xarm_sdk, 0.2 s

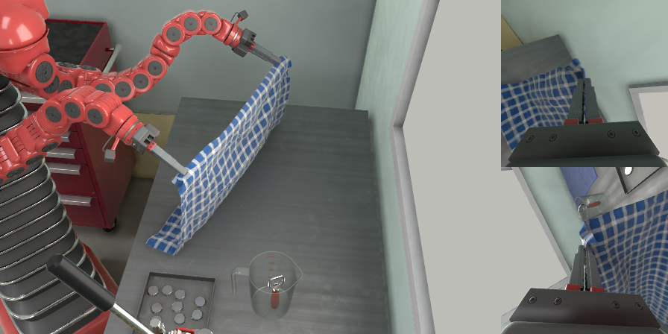R 583 336 303, 78 38 -50, -58 12 -81, 2. L 364 829 299, 61 61 -50, 59 7 81, 2. Camera 1349 -78 1184, -54 45 -71, 63 78 1
right.set_servo_cartesian([583.4, 336.4, 303.4, -121.9, 18.1, -75.2])
right.set_gripper_position(25)
left.set_servo_cartesian([364.2, 829.3, 298.6, 122.0, -18.3, 123.7])
left.set_gripper_position(23)

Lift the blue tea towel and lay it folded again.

right.set_servo_cartesian([555.9, 318.8, 347.7, -108.8, 19.0, -72.5])
right.set_gripper_position(17)
left.set_servo_cartesian([333.8, 818.0, 346.7, 109.4, -22.2, 129.6])
left.set_gripper_position(0)
